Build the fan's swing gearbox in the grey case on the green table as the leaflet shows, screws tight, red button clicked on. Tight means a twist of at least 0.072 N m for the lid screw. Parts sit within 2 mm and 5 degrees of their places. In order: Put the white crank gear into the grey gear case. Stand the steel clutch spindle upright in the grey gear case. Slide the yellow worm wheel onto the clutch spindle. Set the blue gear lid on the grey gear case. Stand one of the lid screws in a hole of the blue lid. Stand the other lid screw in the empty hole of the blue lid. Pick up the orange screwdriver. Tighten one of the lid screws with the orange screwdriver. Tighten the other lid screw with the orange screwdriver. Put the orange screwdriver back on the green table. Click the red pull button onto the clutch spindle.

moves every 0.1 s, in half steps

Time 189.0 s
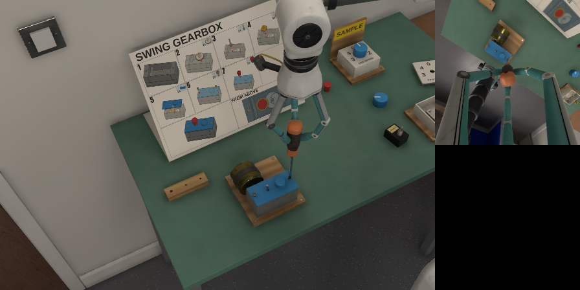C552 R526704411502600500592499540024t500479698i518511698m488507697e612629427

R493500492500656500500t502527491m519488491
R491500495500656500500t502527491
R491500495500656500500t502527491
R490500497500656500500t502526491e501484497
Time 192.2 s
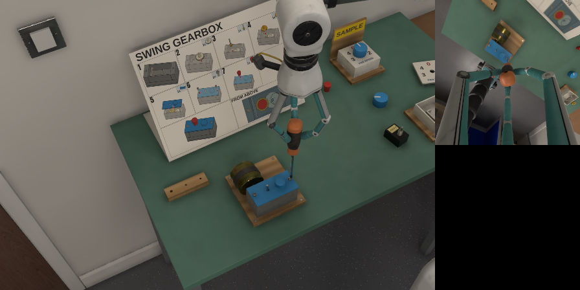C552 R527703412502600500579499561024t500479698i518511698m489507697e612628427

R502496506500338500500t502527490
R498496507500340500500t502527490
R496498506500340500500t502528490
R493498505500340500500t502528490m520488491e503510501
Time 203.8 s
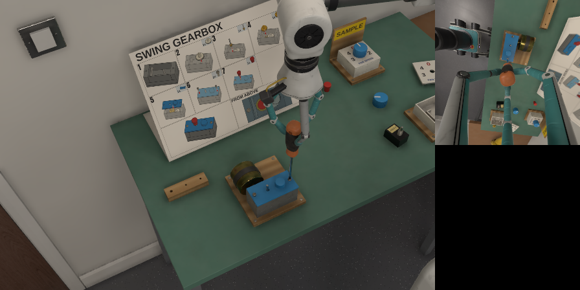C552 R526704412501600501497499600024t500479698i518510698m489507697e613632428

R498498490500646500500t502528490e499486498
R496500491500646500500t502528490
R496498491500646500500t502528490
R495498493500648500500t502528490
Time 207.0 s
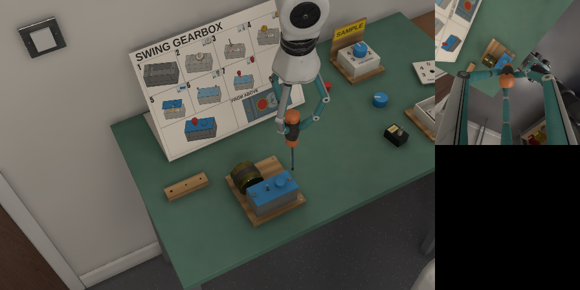C552 R523693411500600498553499415025t500479698i512515698m484505698e611622426

R481460490500444500500
R484478491500414500500t500526491i474474486m531487486
R486484491500388500500i469476484m527485487e485506500
R481488490500370500500t500527490i464477482m525483487e480506499
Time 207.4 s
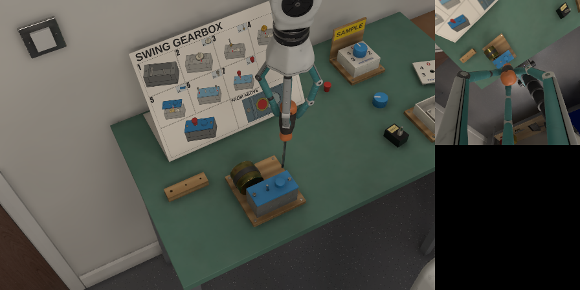C552 R520688410500600498582499443024t500479698i520511699m490508697e607621425

R479490489500360500500
R479492489500356500500
R476492488500354500500
R473492487501354502500i464478482m525483487
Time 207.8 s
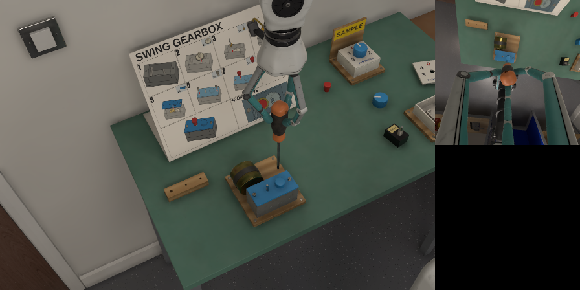C552 R517687409501600499599499517024t500479698i519512699m489507697e603622425

R473494487501354502500
R473496485501354502500
R473498485500354500500
R471498486500354500500t500528490i464477482m526482487
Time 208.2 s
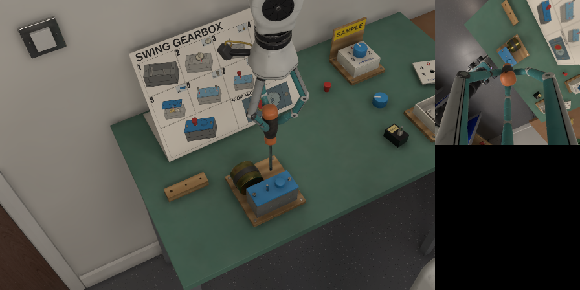C552 R513686407501600500556499583024t500479698i518512699m489507697e598624424

R471498486500354500500e474508495
R473500487500354500500
R475502486500354500500
R478504487500358500500
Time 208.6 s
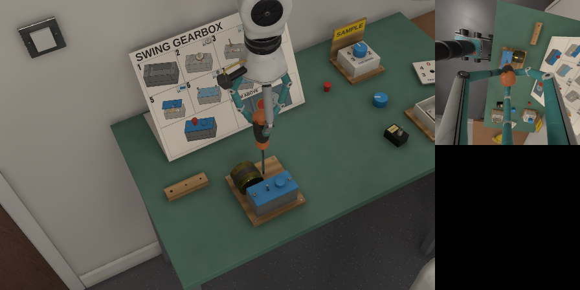C552 R509686405501600501479499598024t500479698i517513699m488507697e594626423

R481506490500368500500
R484506491500388500500t500527490i466477483m526483487
R486512492500412500500
R486532491500444500500
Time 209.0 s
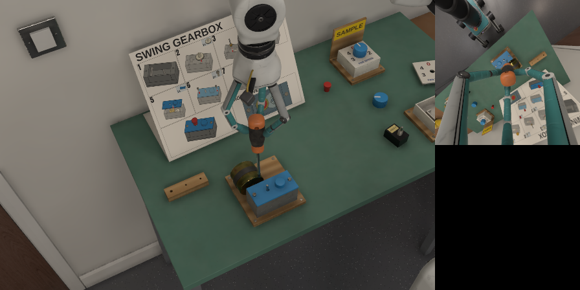C552 R506688404500600501424500565024t500479698i517513699m488507697e591628423

R484554491
R489564494
R493560494
R497542497
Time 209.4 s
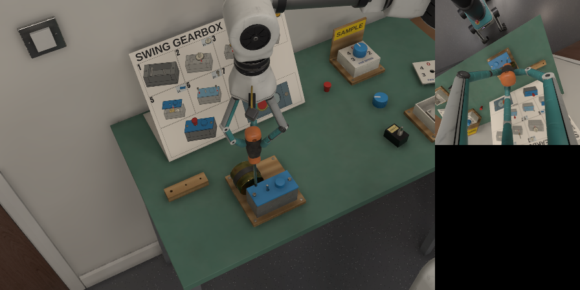C552 R504697404500600501416500555024t500479698i517513699m488507697e590633423

R499526496
Rm525483488
hold
hold
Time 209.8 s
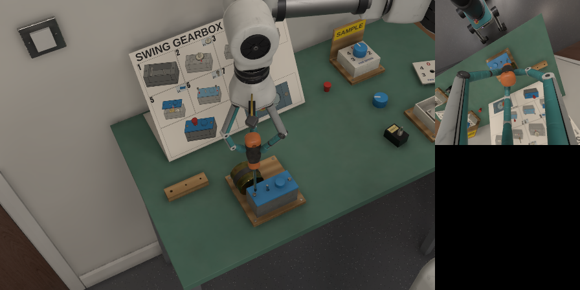C552 R504700404500600501416500555024t500479698i517513699m488506697e590635423

hold
hold
Rt500526491i468477484
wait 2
R499504496501500502500i469477484m525484488
R500508494503500503500
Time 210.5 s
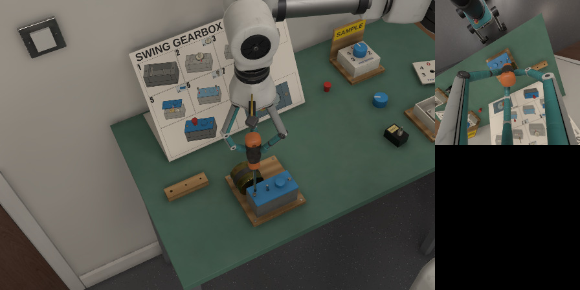C552 R504701404500600501416499555024t500479698i516513699m487506697e590635423

R500510494
R500510494
R499508496
R499508496500502500500
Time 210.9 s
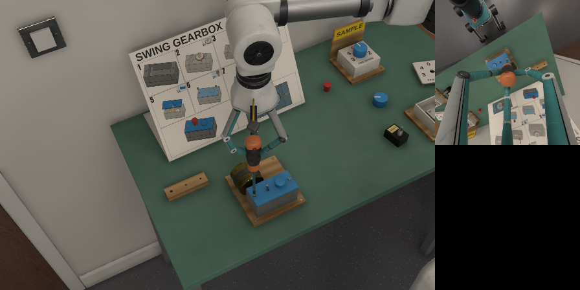C552 R504703403499600502416498555024t500479698i516513699m487506697e591636424

R499504496500518500500
R500502496500542500500t500525491i470476484
R502500495500580500500
R502500495500614500500
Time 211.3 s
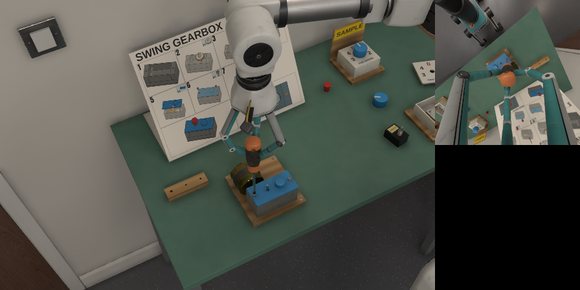C552 R504703403499600502429498570024t500479698i517513699m487506697e590636424

R502500495500638500500
R502500493500648500500e495492498
R502498493500652500500
R500498494500652500500t500526491i469476484
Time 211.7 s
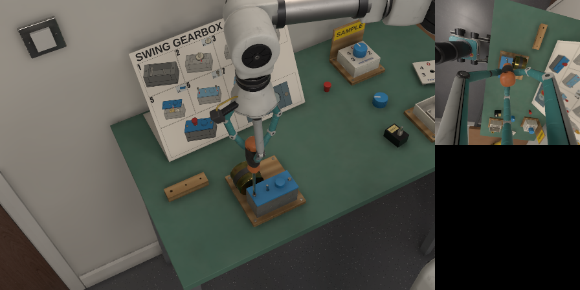C552 R505703403501600502498498600024t500479698i517512699m487506697e590635423

R500498494500654500500
R499500492500654500500
R497500493502654499500
R497498493502654499500
